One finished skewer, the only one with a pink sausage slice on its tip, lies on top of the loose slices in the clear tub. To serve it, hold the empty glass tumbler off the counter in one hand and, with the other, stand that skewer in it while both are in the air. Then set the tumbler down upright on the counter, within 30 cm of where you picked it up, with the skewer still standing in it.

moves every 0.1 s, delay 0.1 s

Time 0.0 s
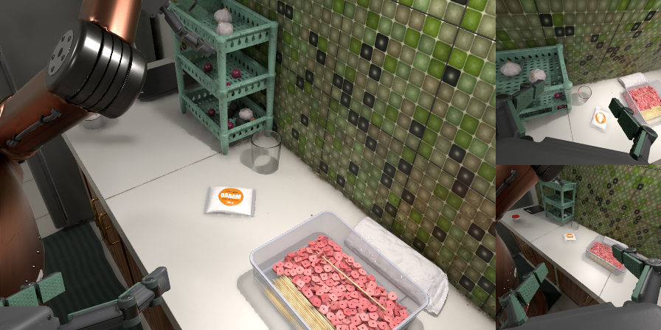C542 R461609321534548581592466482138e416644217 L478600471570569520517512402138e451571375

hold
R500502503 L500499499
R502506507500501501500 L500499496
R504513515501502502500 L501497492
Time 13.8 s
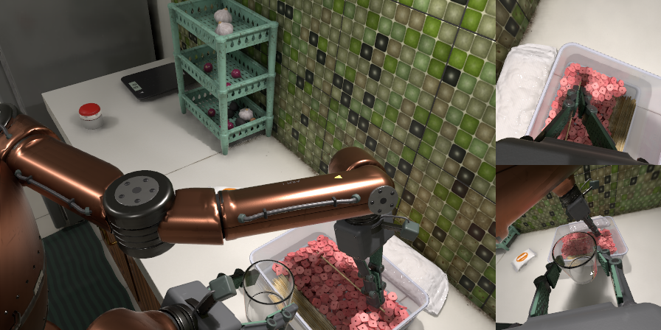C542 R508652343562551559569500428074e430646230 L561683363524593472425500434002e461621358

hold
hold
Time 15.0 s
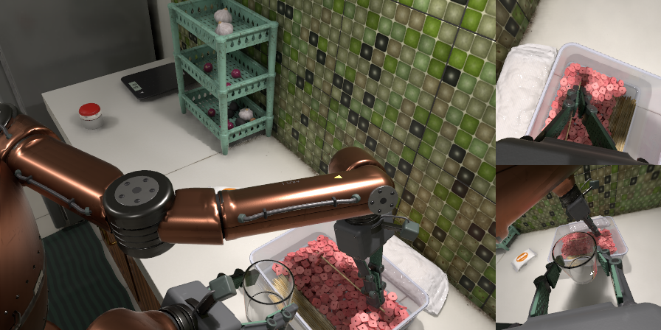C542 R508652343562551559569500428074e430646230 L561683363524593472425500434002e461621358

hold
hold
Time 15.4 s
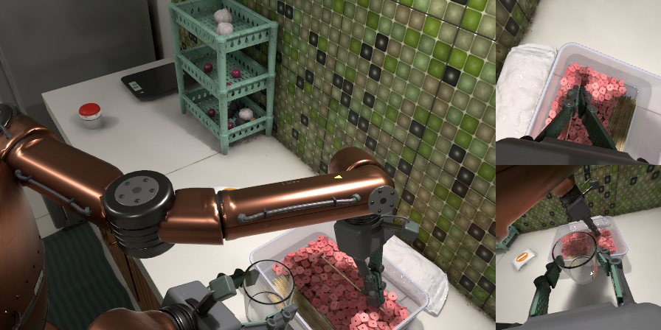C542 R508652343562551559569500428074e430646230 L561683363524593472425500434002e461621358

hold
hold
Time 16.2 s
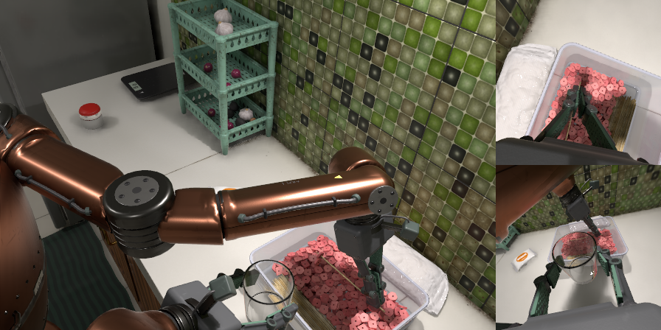C542 R508652343562551559569500428074e430646230 L561683363524593472425500434002e461621358

L499480499499500499500
L497469499497500497500e496482496
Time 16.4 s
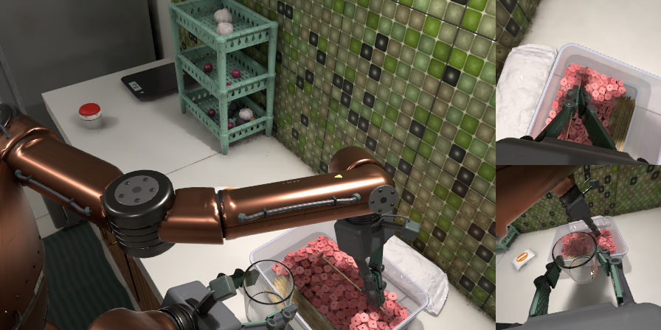C542 R508652343562551559569500428074e430646230 L561682363524593472425500434002e461621358

L496456497495500495500e492475493
L494447496493500494500e491470493
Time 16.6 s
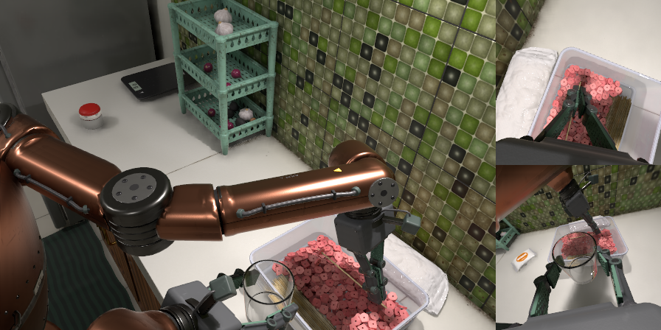C542 R508652343562551559569500428074e430646230 L561677363526592471425500434002e461618357

L493441494491501493500e488467493
L492438494490501492500e488467494
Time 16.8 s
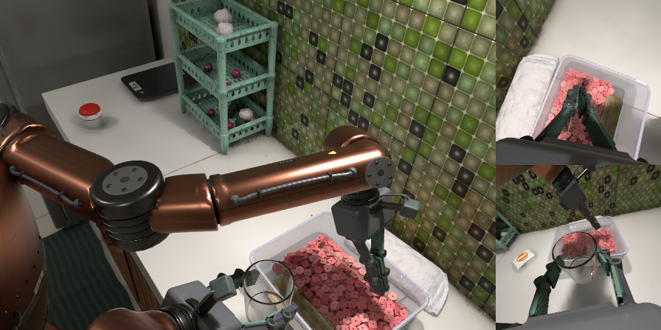C542 R508652343562551559569500428074e430646230 L560669362529590467425500434002e459613356

L490437492489501492500e485467493
L487437490489501491500e483467492
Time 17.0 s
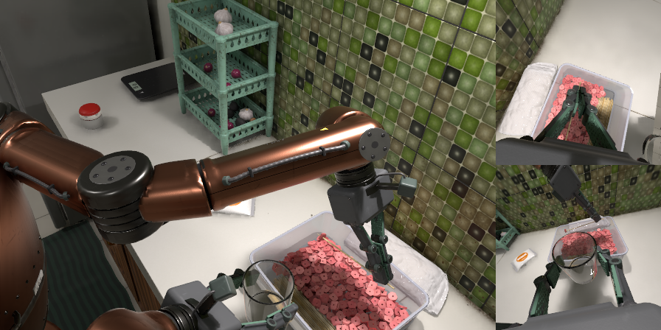C542 R508652343562551559569500428074e430646230 L559658361533586462424500435002e456607355

L485438487488502491500e481467491
R499498500 L483440485488502491500e478468491
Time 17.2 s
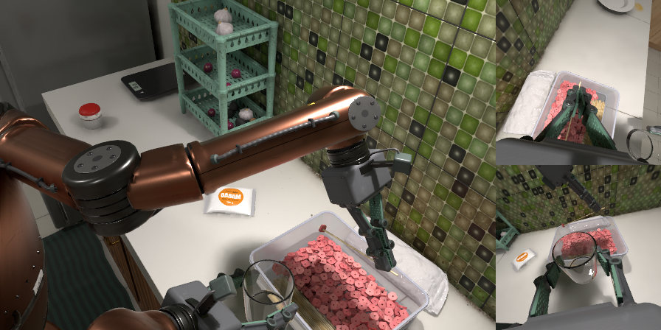C542 R508652343562551559569500428074e430646230 L557647360538582456424500435002e453602353

L481441484488501491500
L479442483488501491500
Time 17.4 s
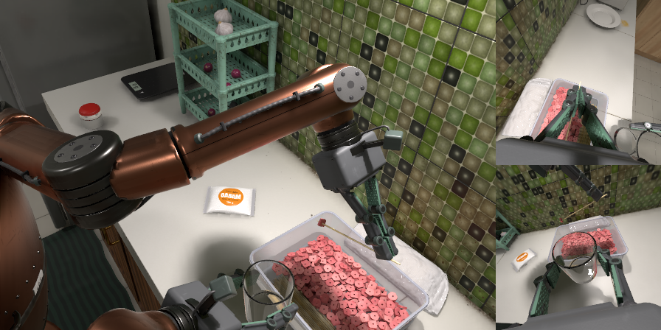C542 R508652343562551559569500428074e430646230 L554636357542576450423500436002e450596351

L476446479487501490500
L473451475487502489500
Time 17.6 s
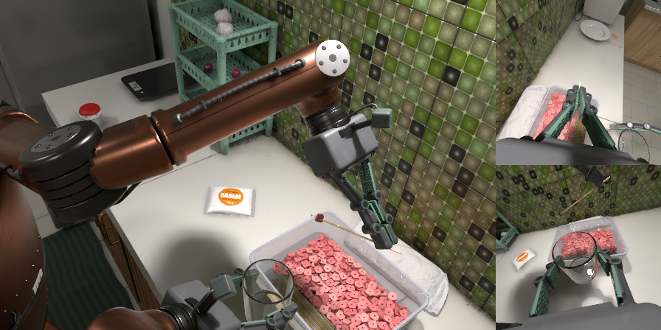C542 R508652343562551559569500428074e430646230 L551626354546569444423499436002e445591349

L467459469486502489500
L463464465486502489500e456489474
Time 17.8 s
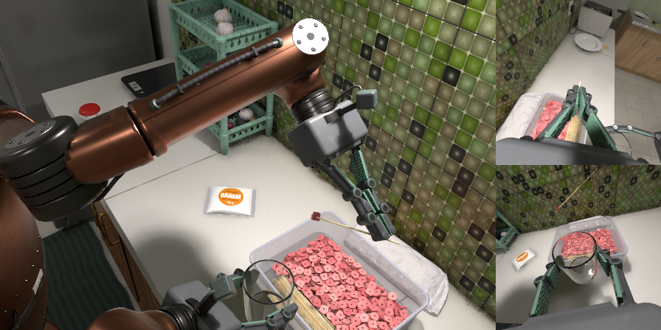C542 R508652343562552559569500428074e430646230 L546617350550561439423499437002e440588346

L460472462485502488500
L459479461485502488500
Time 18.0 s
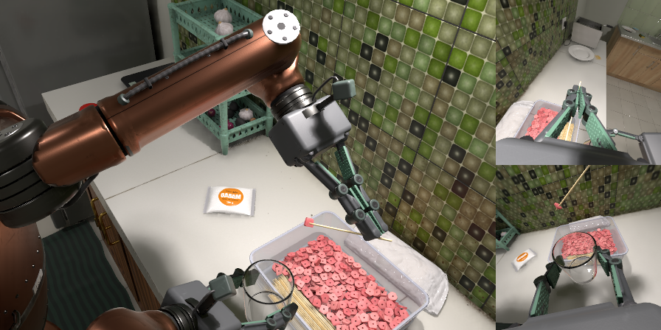C542 R508652343562551559569500428074e430646230 L540610344553552433422499437002e432586341

L460487463486502489500e453504474
L464492467488502491500e455496482
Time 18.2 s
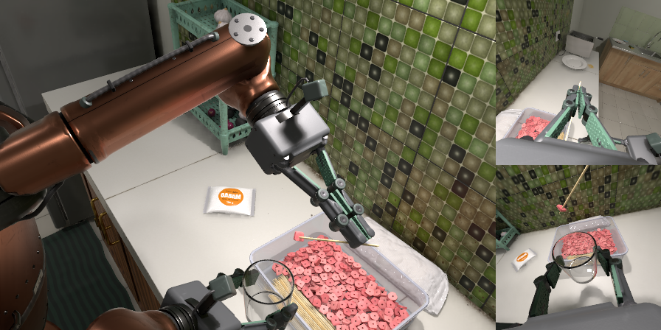C542 R508652343562551559569500428074e430646230 L533606337557541429422500438002e423586336

L472495475491501493500e464488492
L481497483494501495500e474485498
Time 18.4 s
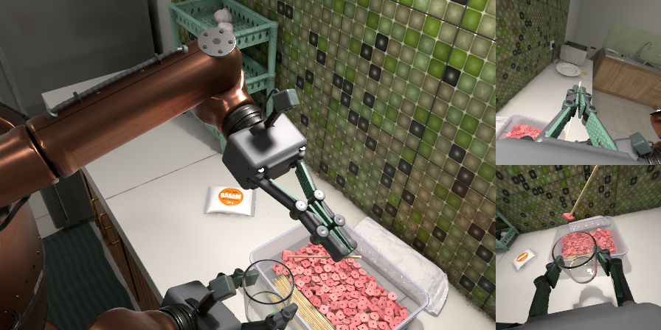C542 R508652343562551559569500428074e430646230 L526605331558532425421500438002e415586332

L490499491
hold
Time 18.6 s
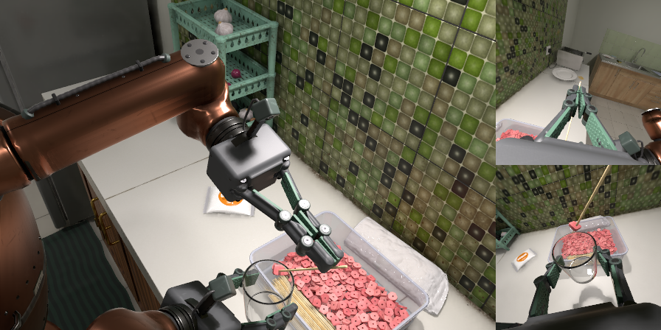C542 R508652343562551559569500428074e431646230 L522604327559526424421500439002e409584331

L499500500
hold
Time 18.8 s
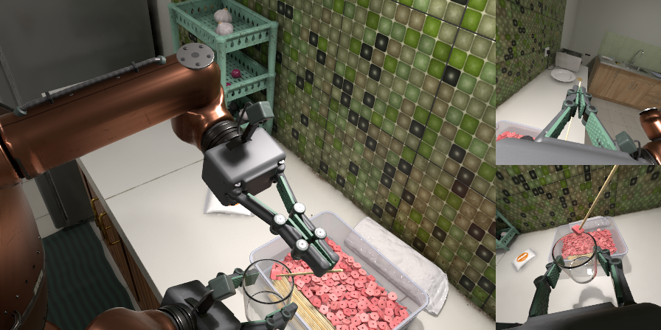C542 R508651343562551559569500428074e430646230 L521604326559525423421500439002e408583331

hold
L498503502499500499500
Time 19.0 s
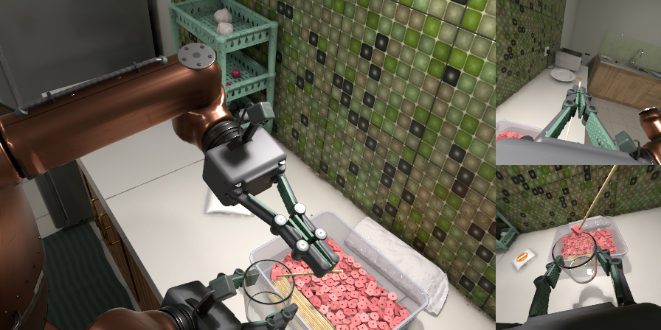C542 R508652343562551559569500428074e430646230 L521604326559525423421500439002e408583331

L497508504497500498500
L494516507495500497500e502502500
